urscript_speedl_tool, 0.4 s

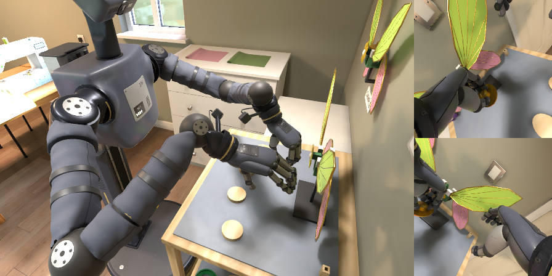R 134 431 390, 35 93 -7, 92 -36 -19, 70, tips 15 4 124, 21 89 125, 4 90 126, -13 90 122, -27 91 109. L 213 511 550, 2 100 -1, -73 2 68, 15, tips 15 -31 124, 21 -61 126, 4 -60 125, -13 -55 122, -28 -57 109. Base. Camera 1500, -2 60 80, 100 4 0

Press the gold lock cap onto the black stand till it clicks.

speedl(in_tool([-0.040, -0.025, 0.000, -0.07, -0.01, 0.01]), a=5) # right
rq_move(68) # right
set_thumb([0.000, 0.000, 0.000]) # right
set_index([0.000, 0.000, 0.000]) # right
set_middle([0.000, 0.000, 0.000]) # right
set_ring([0.000, 0.000, 0.000]) # right
set_little([0.000, 0.000, 0.000]) # right
speedl(in_tool([-0.098, -0.068, -0.204, 0.00, 0.00, 0.00]), a=5) # left
rq_move(255) # left
set_thumb([0.000, 0.000, 0.000]) # left
set_index([0.000, 0.000, 0.000]) # left
set_middle([0.000, 0.000, 0.000]) # left
set_ring([0.000, 0.000, 0.000]) # left
set_little([0.000, 0.000, 0.000]) # left
set_base([0.000, 0.000, 0.000])
